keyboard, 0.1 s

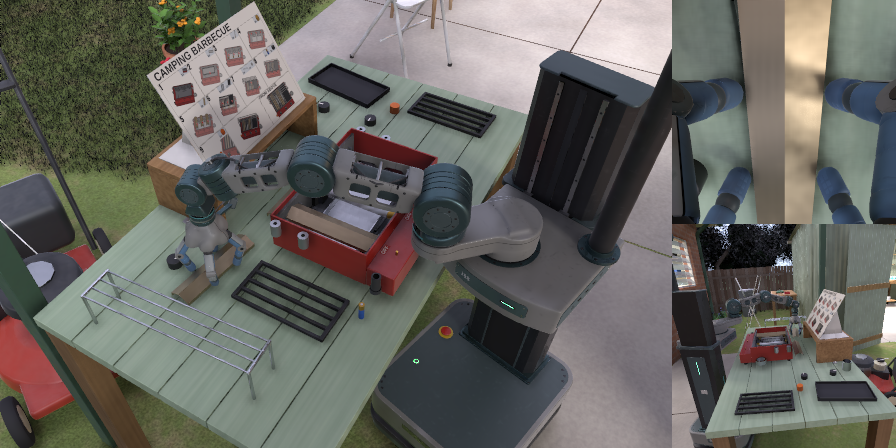R -316 1143 973, 0 100 0, 16 0 -99, 90, tips 0 -55 157, 55 0 157, 0 55 157, -55 0 157. Base. Camera 1167, -1 72 69, 100 1 0

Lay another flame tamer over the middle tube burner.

> x9
